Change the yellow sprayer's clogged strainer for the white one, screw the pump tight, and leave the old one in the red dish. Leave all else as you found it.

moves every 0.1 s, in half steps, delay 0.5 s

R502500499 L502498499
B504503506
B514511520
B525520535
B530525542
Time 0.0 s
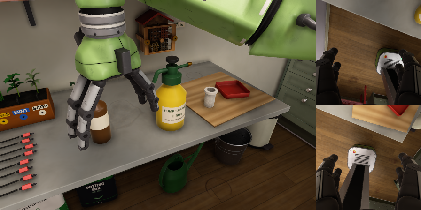C534 R593545383499600500570501572126t518426647i518574647m482574647r482426647e656511347 L481558325500600500574500567126t518574647i518426647m482426647r482574647e551511297

B527523538
B517514524
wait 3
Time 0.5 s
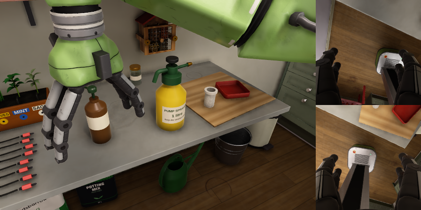C534 R580545382498600500564501577126t518426647i518574647m482574647r482426647e646511350 L472557316499600500569500572126t518574647i518426647m482426647r482574647e544511294

hold
hold
R484504502
hold
hold
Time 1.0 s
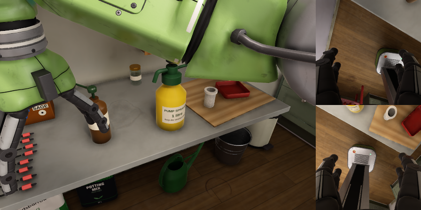C534 R566545380499600500559500580126t518426647i518574647m482574647r482426647e633511352 L462558308500600501565500576126t518574647i518426647m482426647r482574647e536510290

hold
hold
R504504500 L504502500
R498518501e496518501 L498518501e496516501
R498534501e498532501 L498534501e498532501
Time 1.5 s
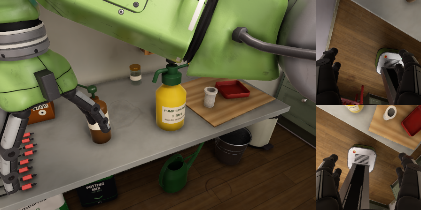C534 R564546380500600500559500580126t518426647i518574647m482574647r482426647e633511353 L461559308501600500565499576126t518574647i518426647m482426647r482574647e535511290

R500544500e500544500 L500546500e500542500
R502546499e500548500 L502546499e500546500
R504546499e500546500 L504544499e500546500
R504542499e500542500 L504538500e500542500
R504530500e498534501 L504530500e498536501
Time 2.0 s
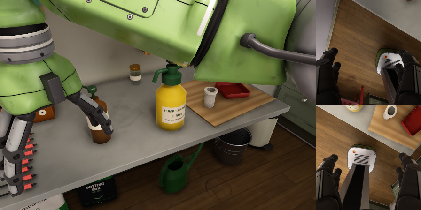C534 R566549380499600500559501580126t518426647i518574647m482574647r482426647e633512353 L462561308500600500565500576126t518574647i518426647m482426647r482574647e535512290

R503514501e498520501 L502514499e498524501
hold
R502500499 L502498499
hold
hold
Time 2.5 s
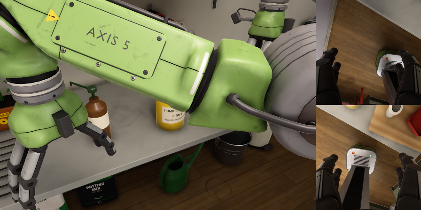C534 R566561380499600500559501580126t518426647i518574647m482574647r482426647e633525353 L462573308500600500565500576126t518574647i518426647m482426647r482574647e535524290

E499500
E486500
E460500
E433500
E420500
E431500
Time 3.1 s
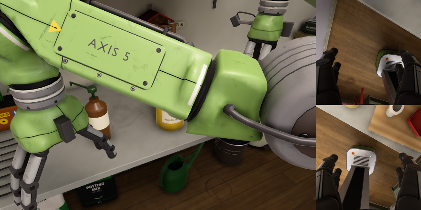C534 R566562380499600500559500580126t518426647i518574647m482574647r482426647e633527353 L462575308500600500565500576126t518574647i518426647m482426647r482574647e535527290

hold
hold
hold
hold
hold
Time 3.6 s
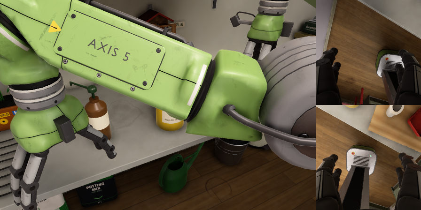C534 R565562380499600500559500580126t518426647i518574647m482574647r482426647e632527353 L462575308500600500565500576126t518574647i518426647m482426647r482574647e535527290

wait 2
R490490504501506507500t500504500i500496500m500496500r500504500 L507506513506504500500t500499500i500501500m500501500r500499500
R473482509504514513500t500510500i500490500m500490500r500510500 L515514527511510500500t500492503i500511504m500511504r500489504
R458476514505520520500t500512500i500489500m500489500r500511500 L521524546517516501500t500498500i500502500m500502500r500498500
R448470518505524523500t500510500i500489500m500489500r500511500 L527532562525520501500t500493502i500512503m500512503r500488503
R443466520505530523500t500507500i500489500m500489500r500511500e464510514 L530538568528522501500t500502498i500497498m500497498r500503498
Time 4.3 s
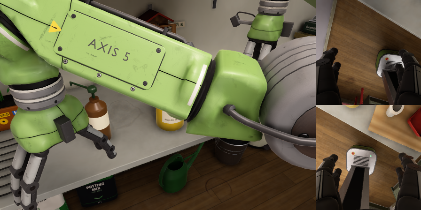C534 R566562380499600500559500580126t518426647i518574647m482574647r482426647e633527353 L462575308500600500565500576126t518574647i518426647m482426647r482574647e535527290

R440466520502532520500t500505500i500489500m500489500r500511500e461496514 L530538568528524501500t500494501i500508502m500508502r500492502e510520502
R437468520499534514500t500505500i500489500m500489500r500511500e456484514 L533536568530524503500t500504499i500494498m500494498r500506498e521526499
R437472520497536508500t500506500i500496500m500496500r500504500e473484509 L536530568531522504500i500495498m500495498r500505498e524534497
R440476520494536503500t500507500i500496500m500496500r500504500e441472522 L539530565531520504500e514520498
R441476519490538498500t500503500i500500499m500500499r500500499e433470524 L540526564532520505500
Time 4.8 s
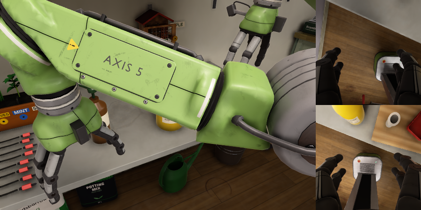C534 R556557383487599504570507571107t518439647i518562647m482562647r482438647e627531355 L466580318501599513573491568121t518569648i518432648m482432648r482568648e539531290

R444480519490538498500t500505500i500485499m500485499r500515499e435466524 L542522562534520507500
R447486519492536497500t500499500i500499500m500499500r500501500e441462522 L544520563534518507500t500500499
R448488518492536494500t500502500i500498500m500498500r500502500 L547516560532516508500
R453490517492536491500t500502499i500505500m500505500r500495500 L549514556534514510500
R454492515492534491500 L549510553534514510500
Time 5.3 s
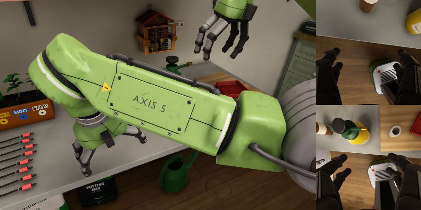C534 R537549390480598508590515542084t518449647i518549647m482549647r482451647e610524361 L475590339505591541587476544126t518571647i518429647m482429647r482571647e547539289

R454494515492534491500t500502500e441458522 L548506548533512513500
R454496515493536490500e441454522 L551504546533510513500e523512492
R457496515493534490500 L552502542535506514500
R464494514495528494500 L552500536536502516500
R474496510496526496500 L553498527535500517500
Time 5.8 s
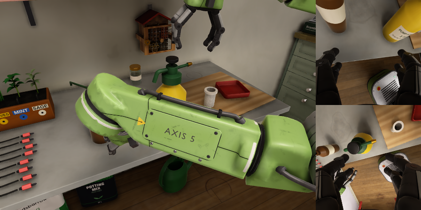C534 R523546394488599506599511510078t518451647i518545647m482545647r482455647e597516366 L486595355506577564593473523126t518571646i518429646m482429646r482571646e554545287

R487498504497534497500 L550492519533498518500
R499500501500546500500 L551492510530494518500
R504500499500570503500 L550492500530488518500
R504498499501590501500e501502501 L546492493529484519500
R503498500500596500500 L537494490522486518500
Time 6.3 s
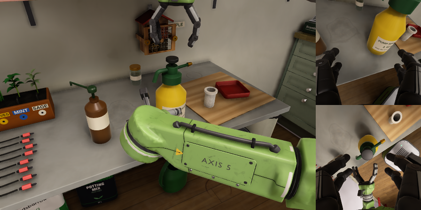C534 R511545399499600501598501479077t518453647i518547646m482547646r482453646e581504372 L499595368504554584598480508126t518571646i518429646m482429646r482571646e566549283

R503498500500598500500e499498501 L526496490515488513500
R503500500500600500500e501498501 L514498495
R503500500500600500500e500498500 L506498497
R503498500500600500500e500500500
R503498500499600501500e500498500
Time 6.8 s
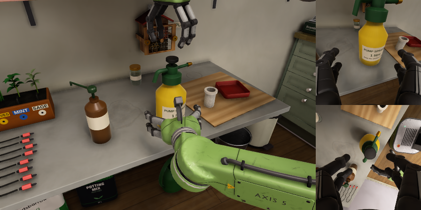C534 R509544399500600500572500430077t518453647i518547646m482547646r482453646e578504373 L511592370489528595599495513126t518571646i518429646m482429646r482571646e583552274

R501498499499600501500
R503498500500600500500e499502501
R503500500500600500500e500496500 L503500500
R503498500500600500500e500496500
R504500499500600500500
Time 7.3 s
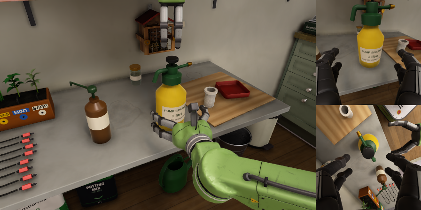C534 R509544399500600500486500401077t518453647i518547646m482547646r482453646e578504373 L514592369482521596598500518126t518571646i518429646m482429646r482571646e588552271

R504498499500600500500
R501498499500600500500e500494500 Le501516499
R501498499500600500500e503486497
R504498499500598500500e503494497
R503496500501596501500
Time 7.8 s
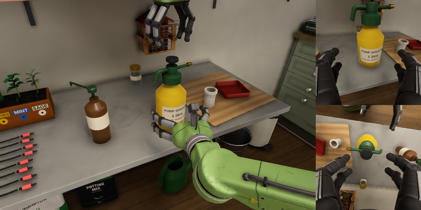C534 R509544399500600500412500453077t518453647i518547646m482547646r482453646e578504373 L515592369482521596598500518126t518571646i518429646m482429646r482571646e587551271

R503500500501580501500
R503500500500556500500
R503498500499530501500
hold
R504498499500500500500
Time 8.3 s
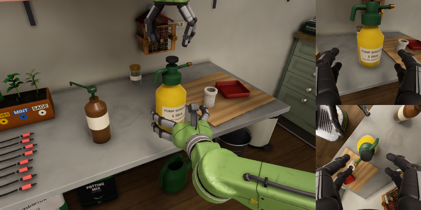C534 R509544399500600500410500544077t518453647i518547646m482547646r482453646e578504373 L515592369482521596598500518126t518571646i518429646m482429646r482571646e588553271

hold
R501498499
hold
hold
hold
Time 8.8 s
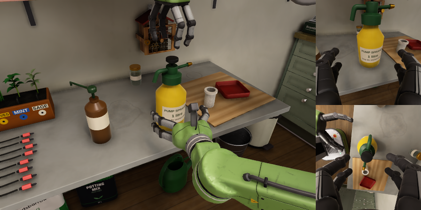C534 R509545399500600500439500579077t518453647i518547646m482547646r482453646e578506373 L515592369482521596598500518126t518571646i518429646m482429646r482571646e588553271

hold
R504498499
R506498500 L503496500
hold
R504498499
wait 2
R504514499500506500500t500502500i500496500m500496500r500504500 L501506510
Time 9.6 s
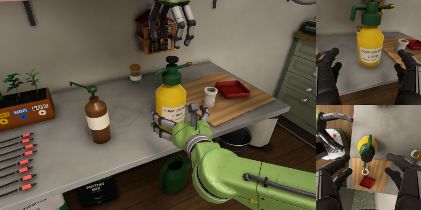C534 R509544399500600500438500579077t518453647i518547646m482547646r482453646e578506373 L515592369482521596598500518126t518571646i518429646m482429646r482571646e588553271

R506532500500512500500t500507500i500490500m500490500r500510500 L501514524
R507554499500518500500t500502500i500496500m500496500r500504500 L500522541
R510570499500520500500t500499500i500502500m500502500r500498500 L498528554501498501500
R507578499500514500500 L496530561
R504572499500508500500 L495526562500500500500
R504560499 L492518559
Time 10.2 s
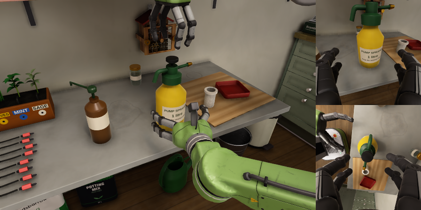C534 R509546399500600500440500580076t518454647i518546646m482546646r482454646e578507373 L515592370482521596598500518126t518571646i518429646m482429646r482571646e587553271

R503546500 L492512556
R503534500 L494510549500500500500
R504526499 L494506541t500496500i500503500m500503500r500497500
R504514499 L496506531t500491500i500509500m500509500r500491500
L498504524t500488500i500512500m500512500r500488500
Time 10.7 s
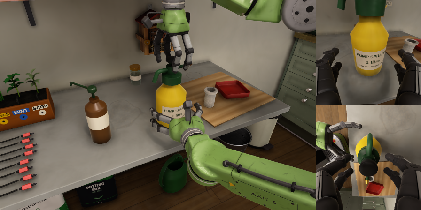C534 R510564399501600500451500587073t518455647i518544647m482544647r482456647e580521372 L513599385482520596598500519126t518571646i518429646m482429646r482571646e577557276

L500502511t500490500i500512500m500512500r500488500
Lt500493500i500512500m500512500r500488500
Lt500495500i500512500m500512500r500488500
Rt500503500i500497500m500497500r500503500 Lt500496500i500512500m500511500r500501500
Rt500508500i500491500m500491500r500509500 Lt500500501i500509501m500509501r500490501
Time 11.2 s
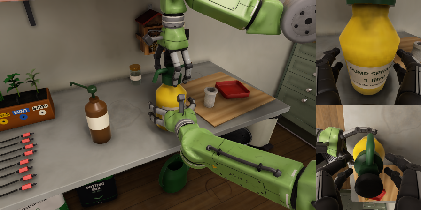C534 R511573399500600500451500587074t518455647i518545646m482545646r482455646e581525372 L511603398482520596598500519114t518565646i518435647m482435647r482565647e568558285

Rt500512500i500488500m500488500r500512500 Lt500484502i500530498m500530498r500467498
Rt500512500i500488500m500488500r500512500 Lt500467499i500548491m500547491r500445490
Rt500512500i500489500m500489500r500512500 Lt500462497i500554487m500553487r500440486
Rt500507498i500489498m500488498r500512498 Lm500554487
Rt500519494i500472491m500469490r500530490 Lt500465497
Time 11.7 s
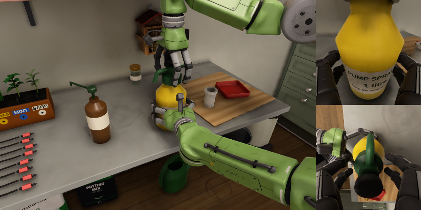C534 R511573399500600500451500587073t518455647i518544646m482544646r482456646e581525372 L511603399482520596598500519095t518556646i518446646m482446646r482556646e568558285

Rt500530487i500456479m500453478r500546479
Rt500532486i500454477m500451476r500548476
Ri500455478m500452477r500547477
Rt499530487
hold
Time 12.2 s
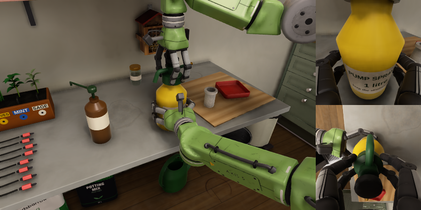C534 R511573399500600500451500587047t518469647i518532647m482535647r482466647e581525372 L511603399482520596598500519091t518555647i518448647m482448647r482555647e568558285

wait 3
R501494499
hold
hold
R503494500499478501500
R503494500499450501500 L503500500
R503494500500424500500 L503502500
R501494499500402500500e500482500 L503504500
R501494499499394501500
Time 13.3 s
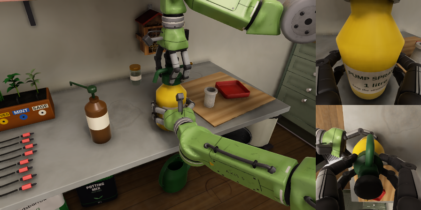C534 R510573399501600500451500587043t519471645i518530646m482533646r482468646e581525372 L511603399482520596598500519091t518555647i518448647m482448647r482554647e568558285

R503494500499392501500
R503494500500390500500
R501494499500390500500
R501494499500390500500
R501494499500390500500
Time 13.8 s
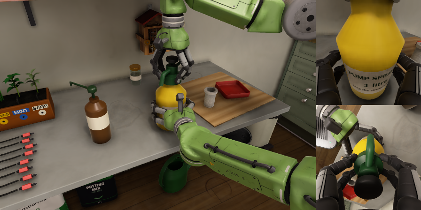C534 R511573399500600500409500541043t519471645i518530646m482533646r482468646e582524372 L510603399481520596598500519091t519555647i518448647m482448647r482554647e568558285

R501494499500392500500
R501494499500392500500
R501494499500390500500
R500494497500390500500
R500494497500390500500
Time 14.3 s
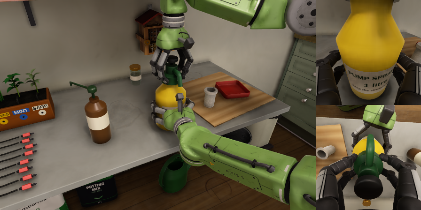C534 R511573399500600500418500443043t519471645i518530646m482533646r482468646e582521371 L510603399481520596598500519091t519555647i518448647m482448647r482554647e567558285

R500494497500390500500
R500494497499390499500
R500496497499390499500
R500496497499392501500
R503494497499392501500e500476500 Le497502503
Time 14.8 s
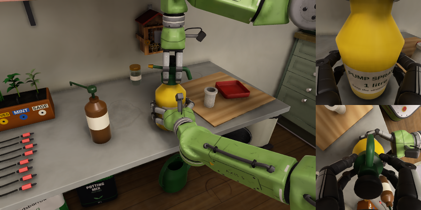C534 R511573399500600500505500400043t519471645i518530646m482533646r482468646e583518371 L510603399481520596598499519091t519555647i518448646m482448647r482554647e567558285

R503494497500390500500t499529488i501456478m501452477r501547477e500486500
R502496496500390500500i501456478m501452477r501547477
R502494496500390500500i501456478m501452477r501547477e497500500 L504504499
R502494496500390500500i501456478m501452477r501547477
R503496497500390500500i501456478m501452476r501547477
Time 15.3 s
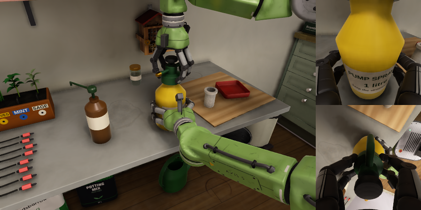C534 R511573399500600500588500453043t519471645i518530646m482533646r482468646e583514371 L510603399481520596598499519091t519555647i518448646m482448647r482554647e567558285

R503496497499390501500i502456478m501452476r501547477e499496501
R503494497499392501500i502456478m502452477r502547477e497502503
R503494497500392500500i502456478m502452477r502547477e496500501
R501496499500390500500i502456478m502452477r502547477
R501494499500394500500t499522492i501465486m501462485r501537485e499492501
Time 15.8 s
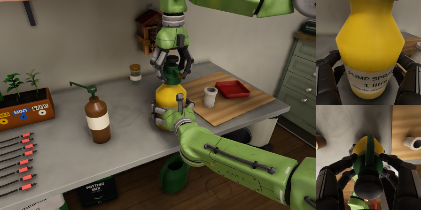C534 R511573399500600500586500551043t520471645i518530646m482533646r482468646e583512371 L510603399481520596598500519091t519555647i518448646m482448647r482554647e568559285

R503494497500414500500t499508498i501487497m501486497r501514497
R503494497500438500500t500499500i500500501m500500501r500500501
R504496499499466501500t500499500i500501500m500501500r500499500e499486501
Rt500499500i500501500m500501500r500499500
R503498500500498500500t500498499i500501499m500501499r500499499
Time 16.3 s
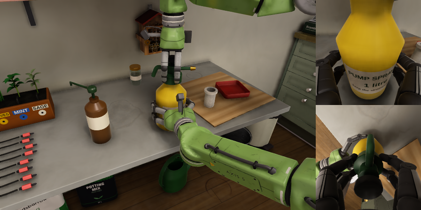C534 R510573399500600500492500600043t520471645i518530646m482533646r482468646e583511371 L510603399481520596598500519091t519555647i518448647m482448647r482554647e568559285

Rt500494500i500504500m500504500r500495500
Rt499488501i500509500m500509500r500492500
Rt499490501m500507500
Rt499495501i500505500m500503500r500496500
hold
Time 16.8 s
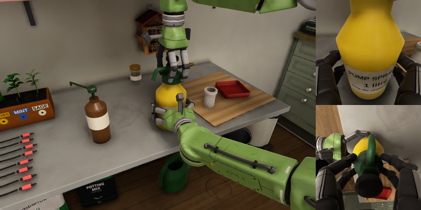C534 R510572399500600500463500593049t520468646i518534647m482536647r482466647e583509371 L510603399481520596598500519091t519555647i518448647m482448647r482554647e568558285

R503502500
hold
hold
hold
R503480500500504500500
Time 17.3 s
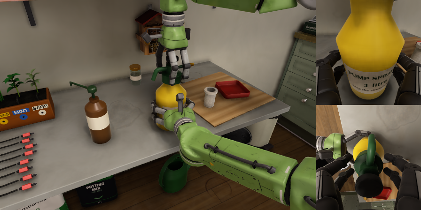C534 R510572399500600500463500593069t519457647i518542646m482543647r482458646e583508371 L510603399481520596598500519091t519555647i518448647m482448647r482554647e568558285

R501460501500512500500
R501438501500522500500
R503432500500536500500
R503454500500564500500
R501482499500590500500
R501498499499602499500
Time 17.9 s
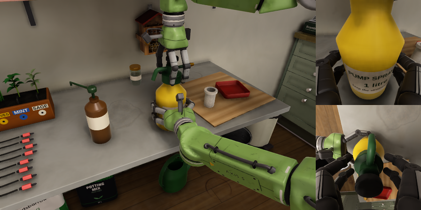C534 R511571399500600500464500593068t519458647i518542646m482542647r482458646e583508371 L510603399481520596598500519091t519555647i518448647m482448647r482554647e568558285

R503500500500602500500
R503500500500602500500
R503500500500604500500
R503498500500604500500
R503498500500602500500
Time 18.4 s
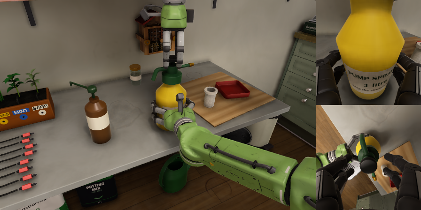C534 R510559399500600500522500597068t519458647i518542646m482542647r482458646e582505372 L510603399481520596598500519091t519555647i518448647m482448647r482554647e568558285

R501498499500602500500
R501498499500604500500
R503500500500604500500
R503500500500602500500
R503498500500602500500
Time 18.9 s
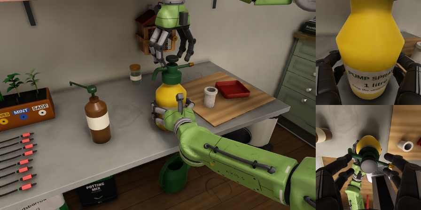C534 R511559399500600500589500545068t519458647i518542646m482542647r482458646e582510372 L510603399481520596598500519091t519555647i518448647m482448647r482554647e568558285

R501498499500604500500
R501500499500604500500
R503500500500602500500
R503498500500602500500
R501498501500602500500
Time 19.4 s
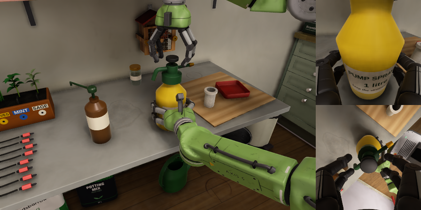C534 R511559399500600500582500443068t519458647i518542646m482542647r482458646e581515372 L510603399481520596598500519091t519555647i518448647m482448647r482554647e568558285

R501498499500602500500
R503498500500604500500
R503500500500604500500
R503500500499604501500
R503498500499602501500
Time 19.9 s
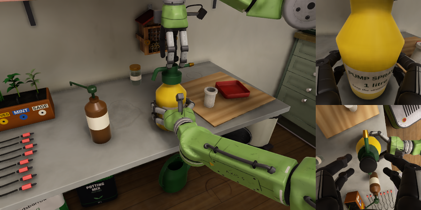C534 R511559399500600500508500400068t519458647i518542646m482542647r482458646e580518372 L510603399481520596598500519091t519555647i518448647m482448647r482554647e568558285

R503498500500602500500
R503498500500602500500 Lt500466497i500555487
R503498497500604500500e500494500 Le499502501
R503498500500604500500
R503498500500602500500
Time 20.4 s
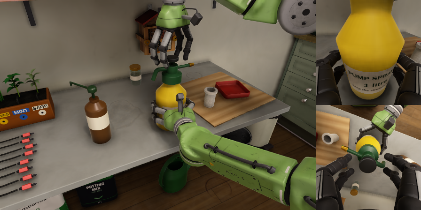C534 R510559399500600500422500438068t519458647i518542646m482542647r482458646e579521373 L510603399481520596598500519091t519555647i518448647m482448647r482554647e568558285

R503500500500602500500
R503502500500598500500
R503524500500576500500
R503546500500550500500
R501556499501528501500
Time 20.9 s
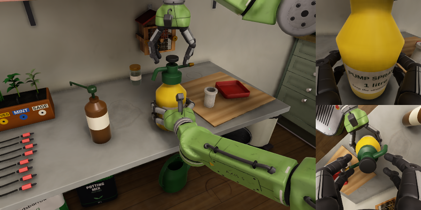C534 R510559399500600500405500530068t519458647i518542646m482542647r482458646e578522373 L510603399481520596598500519091t519555647i518448647m482448647r482554647e568559285

R501550499500516503500t500503500i500497500m500497500r500503500
R504534499t500508500i500492500m500492500r500508500
R504516499500502500500t500512500i500488500m500488500r500512500
R503504500t500512500i500488500m500488500r500512500
Rt500504499i500495499m500495499r500505499
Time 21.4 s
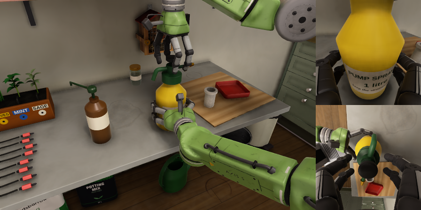C534 R510565399501600500452501588068t519458647i518542646m482542647r482458646e579525373 L510603399481520596598500519091t519555647i518448647m482448647r482554647e568559285

Rt500515496i500478494m500477494r500523494
Rt500528489i500461483m500459483r500541483
R503498500500496500500t500534485i500453477m500452476r500549476
R503498500500478500500t499533486m500453477r500548477
R503496500500454500500
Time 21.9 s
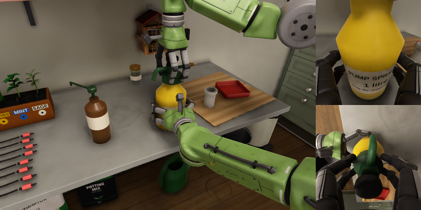C534 R510573399500600500459500591050t519467647i518533647m482534647r482466647e580528372 L510603399481520596598500519091t519555647i518448647m482448647r482554647e568559285

R503496500499426501500i500455478
R503496500499404501500
R503496500501394501500
R501496501501392501500
R501496501500392500500
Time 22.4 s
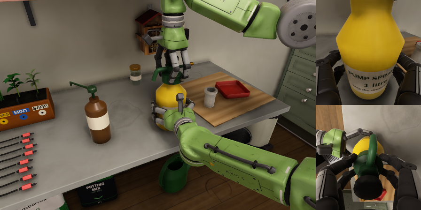C534 R510573399501600500449500586044t520470646i518531646m482532646r482468646e580528372 L510603399481520596598500519091t519555647i518448647m482448647r482554647e568559285

R501496501500392500500
R500496500500392500500
R500496500500392500500
R500496500500392500500
R501496499499392501500
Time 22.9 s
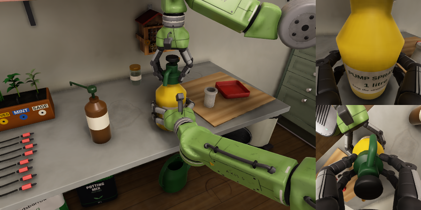C534 R511573399500600500401500512044t519470646i518531646m482532646r482468646e581529372 L510603399481520596598500519091t519555647i518448647m482448647r482554647e568559285

R501496499499392501500
R500496500500392500500
R500496500500392500500
R500496497500392500500
R500496497500392500500
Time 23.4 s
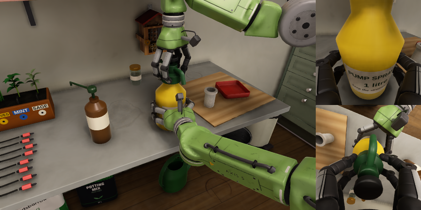C534 R511573399500600500437500422044t519470646i518531646m482532646r482468646e581527372 L510603399481520596598500519091t519555647i518448647m482448647r482554647e568559285

R500496497500392500500
R500496497499392501500
R500496497499392501500
R501496499500394500500 Li501556487m501555487r501442486
R500496497500392500500
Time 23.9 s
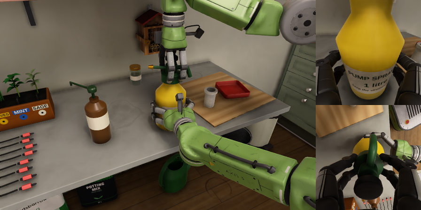C534 R511573399500600500533500405044t519470646i518531646m482532646r482468646e581526372 L510603399481520596598500519091t519555647i518448647m482448647r482554647e568559285

R500496497500392500500
R500496497500392500500
R503496497500392500500
R503496497500392500500
R501496499500394500500
